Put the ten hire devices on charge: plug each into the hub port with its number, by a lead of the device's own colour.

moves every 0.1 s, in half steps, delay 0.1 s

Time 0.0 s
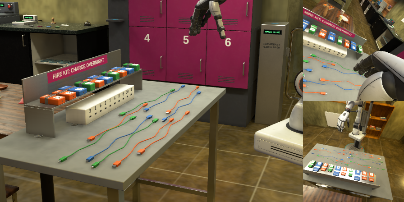C516 R559552691501600499432501573136t521485675i530648677m506649678r482650673l460647646e666501607

hold
Ri499500500m500498500
Ri497500500m500473498r500485502l500497502
Ri494500500m501437479r501441491l502469509
Ri493500499m502423446r502416458l509424494
Rm503445439r503430424l510414454
Rm502477457r502469435l506446436
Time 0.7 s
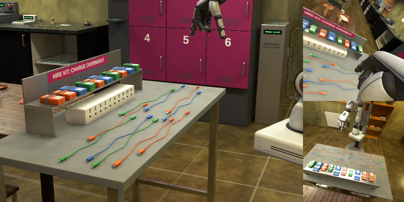C516 R559552691501600499432501573103t521484675i523646677m507573640r484573646l466588650e666501607

Rm501495484r501494470l501486452
R501500502m500499491r501500497l500501478
Ri500501500m500500493r501500496l501501491
R490514503496502501500t500506501i500496500m500500495
R472536505490504503500t500511501i500490500
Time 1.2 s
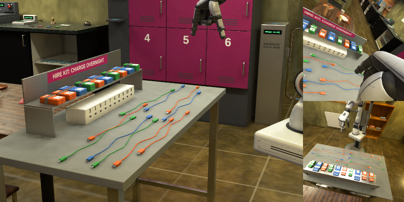C516 R559553692501600499432501574097t521484675i522643678m509562606r486557597l470555586e666501607

R458556510485506503500t500513501i500488500
R452564512482510503500t500513500i500489499
R442574515479512505500t500512500i500488500
R430590516476514507500t499512500i499488500
R424604517474516509500t500513500i500487499
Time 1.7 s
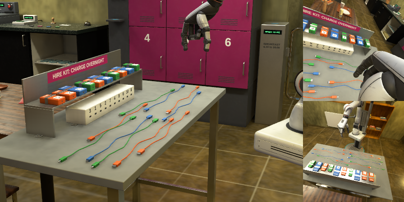C516 R545569694497598483438512578067t522505676i522624678m509562606r486557594l470555585e655499616

R424608517474516509500t500512500i500488494
R427608518475518510500t500510499i500488485
R427610518477520512500t500509494i501487480
R434604515481518511500t500510487i502489486
R443600513483516510500t501509484i502490494
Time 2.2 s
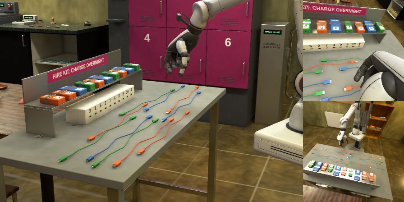C516 R524599697487591461450528582037t522523673i523601659m509562606r486557594l470555585e633501634

R460580509487512509500t500504491i501491499
R479558505495508506500t502506490i501494499
R492530503498506504500t502510494i501495500
R500510500t502510495
R503500500t501508499
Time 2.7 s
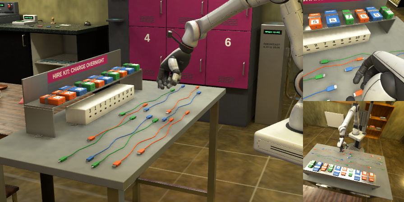C516 R516615698481587454454534582021t524534656i525592657m509561605r486557594l470555585e621506643

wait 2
Rt500502500
hold
R504496499t500502500
Rt500501498i500496498m500500499r500500499l500501499
Rt500501500i500499500m500501500l500501500
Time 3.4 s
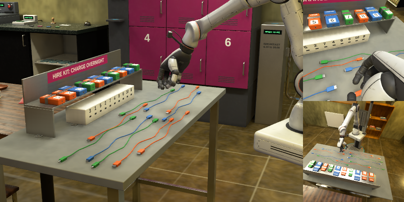C516 R516615698480587454455533583011t525544655i525590657m509561605r486557594l470555585e621506643

hold
Rm500500501l500500501
R502496496501498502500
R500494483503496500500
R497492465506492501500
R491488440510484500500
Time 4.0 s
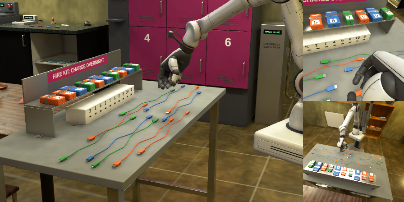C516 R516615697480587455453533582009t525545655i525589657m509561605r486557593l469556585e622505642

R488484418512478499500
R484480398514474500500
R484478388516472501500
R482476382515470504500
R484478384515470504500
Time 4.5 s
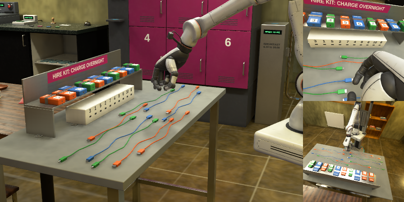C516 R512611674489592463437523575009t525545655i525589657m509561605r486557593l469556585e627502632

R484478384515472504500
R484478384513472505500
R484478384512472506500
R485478386512472506500
R487480396512474506500
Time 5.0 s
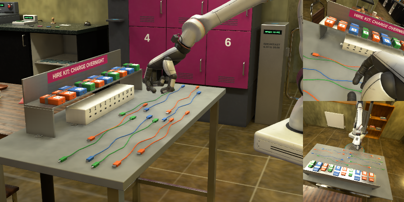C516 R507606644493597475419509558009t525545655i525589657m509561605r486557593l469556585e634500624

R488484415509478506500
R492488437503486505500
R495492459502492503500
R499494481500494503500
hold
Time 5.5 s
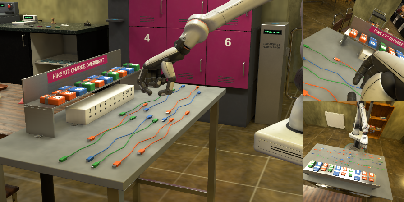C516 R504602623493598483410501543009t525545655i525589657m509561605r486557593l469556585e637499621

hold
hold
B501501500
B506505500
B515513500
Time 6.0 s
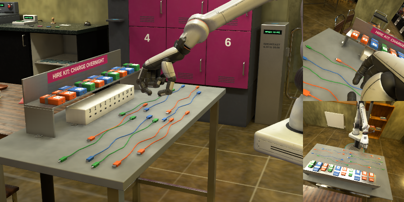C516 R504602623492598482409500542009t525545655i525589657m509561605r486557593l469556585e637499621

B526523500
B534531500
B541537500
B544540500
B546541500
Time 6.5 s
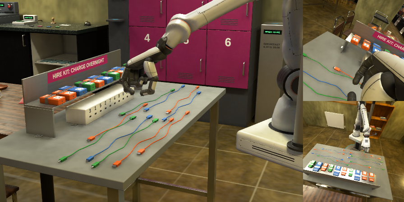C516 R488602624492598482409500542009t525545655i525589657m509561605r486557593l469556585e617499623

B545540500
B542537501
B536532501
B528525500
B518516500
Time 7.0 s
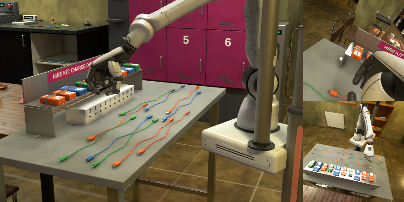C516 R453602627493598482409501542009t525545655i525589657m509561605r486557593l469556585e586499626

B508508500
hold
hold
hold
hold
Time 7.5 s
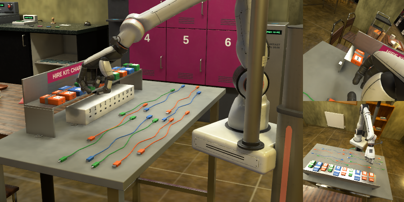C516 R448602628492598482409501542009t525545655i525589657m509561605r486557593l469556585e580499626

hold
hold
hold
R503504500e500506500
R503518500e500520500
R503534500e500536500
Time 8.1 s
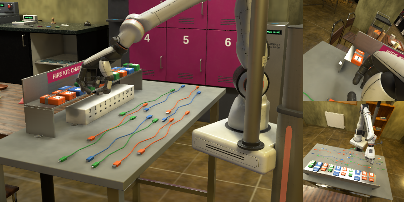C516 R447603628492598482409500542009t525545655i525589657m509561605r486557593l469556585e580500626

R501546502e497544500
R501554502e494544499
R503548500e497542500
R503540500e500540500
R503534500e500540500
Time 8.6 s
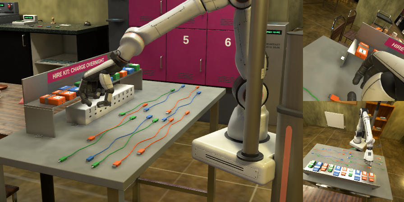C516 R447615628493598482409501542009t525545655i525589657m509561605r486557593l469556585e579510626

R503538500e500540500
R503538500e500540500
R503536500e500540500
R501524502e504540499
hold
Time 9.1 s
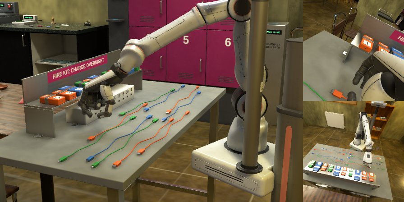C516 R447626628492598482409501542009t525545655i525589657m509561605r486557593l469556585e579521626

hold
hold
hold
hold
R500506493
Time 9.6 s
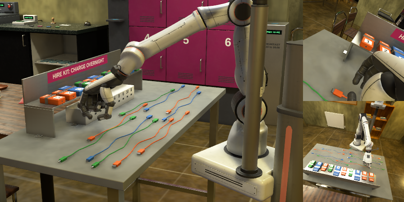C516 R447627628492598482409501542009t525545655i525589657m509561605r486557593l469556585e580524626

R497514485
R494526477500498500500
R493536476
R493546480
R498546487500500500500
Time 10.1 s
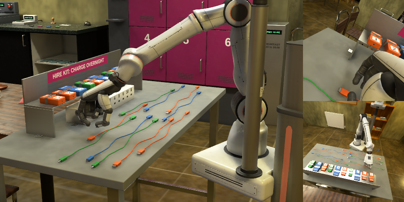C516 R445634623493598482409501541009t525545655i525589657m509561605r486557593l469556585e576525626

R501538494
R502524499
R501512502
hold
hold
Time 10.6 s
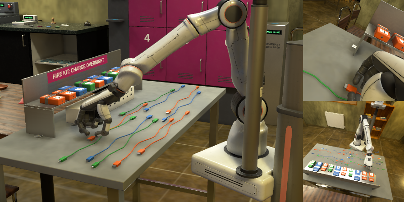C516 R445641622493598482409501541009t525545655i525589657m509561605r486557593l469556585e571526625

hold
R503498500
hold
R503500500
R501502502
R501504502
R501504502
R503504500
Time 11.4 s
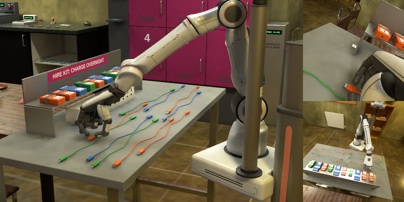C516 R445642622493598482409501541009t525545655i525589657m509561605r486557593l469556585e571526625

R503504500
hold
R503502500
R503504500
R501504502
